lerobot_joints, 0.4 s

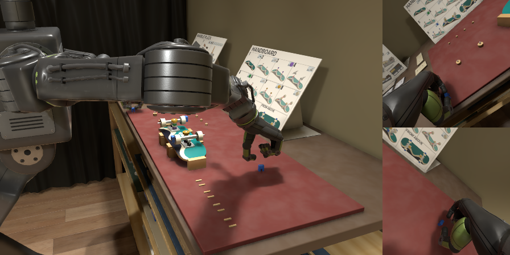R joints 100 49 -114 103 57 -52 67, 551 -216 46, 0 0 -100, 100 5 0, 12, tips 17 28 107, 17 66 108, 7 44 74, -10 40 66, -22 39 59. L joints 102 111 -118 130 61 -45 26, 328 417 20, 0 -1 -100, -100 5 0, 3, tips 18 -33 106, 18 -58 108, 6 -44 68, -10 -40 61, -21 -40 55. Torso joints 402. Base. Camera 136 -851 425, 31 88 -36, 94 -34 -1
{"right_j1.pos": 100.0, "right_j2.pos": 48.9, "right_j3.pos": -114.5, "right_j4.pos": 103.1, "right_j5.pos": 57.2, "right_j6.pos": -51.9, "right_j7.pos": 67.1, "right_grip.pos": 13, "right_thumb_x.pos": 17.4, "right_thumb_y.pos": 28.0, "right_thumb_z.pos": 106.7, "right_index_x.pos": 17.3, "right_index_y.pos": 66.1, "right_index_z.pos": 107.9, "right_middle_x.pos": 6.6, "right_middle_y.pos": 44.0, "right_middle_z.pos": 74.4, "right_ring_x.pos": -10.3, "right_ring_y.pos": 40.2, "right_ring_z.pos": 66.2, "right_little_x.pos": -21.6, "right_little_y.pos": 39.3, "right_little_z.pos": 59.4, "left_j1.pos": 101.8, "left_j2.pos": 110.7, "left_j3.pos": -117.7, "left_j4.pos": 129.5, "left_j5.pos": 61.0, "left_j6.pos": -45.4, "left_j7.pos": 25.6, "left_grip.pos": 3, "left_thumb_x.pos": 18.3, "left_thumb_y.pos": -33.3, "left_thumb_z.pos": 106.3, "left_index_x.pos": 18.3, "left_index_y.pos": -58.0, "left_index_z.pos": 108.2, "left_middle_x.pos": 6.3, "left_middle_y.pos": -43.8, "left_middle_z.pos": 68.5, "left_ring_x.pos": -9.8, "left_ring_y.pos": -40.4, "left_ring_z.pos": 60.8, "left_little_x.pos": -21.2, "left_little_y.pos": -40.0, "left_little_z.pos": 54.8, "t1.pos": 402.1, "forward.pos": 0.0, "left.pos": 0.0, "turn_left.pos": 0.0}

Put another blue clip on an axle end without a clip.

{"right_j1.pos": 100.0, "right_j2.pos": 48.9, "right_j3.pos": -114.5, "right_j4.pos": 103.1, "right_j5.pos": 57.2, "right_j6.pos": -51.9, "right_j7.pos": 67.1, "right_grip.pos": 13, "right_thumb_x.pos": 17.4, "right_thumb_y.pos": 27.4, "right_thumb_z.pos": 106.9, "right_index_x.pos": 17.6, "right_index_y.pos": 65.5, "right_index_z.pos": 108.0, "right_middle_x.pos": 6.6, "right_middle_y.pos": 44.0, "right_middle_z.pos": 74.6, "right_ring_x.pos": -10.3, "right_ring_y.pos": 40.5, "right_ring_z.pos": 65.4, "right_little_x.pos": -21.4, "right_little_y.pos": 39.3, "right_little_z.pos": 59.3, "left_j1.pos": 101.8, "left_j2.pos": 110.7, "left_j3.pos": -117.0, "left_j4.pos": 129.7, "left_j5.pos": 61.5, "left_j6.pos": -45.9, "left_j7.pos": 25.5, "left_grip.pos": 0, "left_thumb_x.pos": 18.2, "left_thumb_y.pos": -38.9, "left_thumb_z.pos": 103.1, "left_index_x.pos": 19.5, "left_index_y.pos": -51.0, "left_index_z.pos": 104.6, "left_middle_x.pos": 6.3, "left_middle_y.pos": -43.9, "left_middle_z.pos": 65.0, "left_ring_x.pos": -9.8, "left_ring_y.pos": -41.5, "left_ring_z.pos": 57.1, "left_little_x.pos": -21.2, "left_little_y.pos": -41.0, "left_little_z.pos": 52.4, "t1.pos": 402.1, "forward.pos": 0.1, "left.pos": 0.0, "turn_left.pos": 0.0}
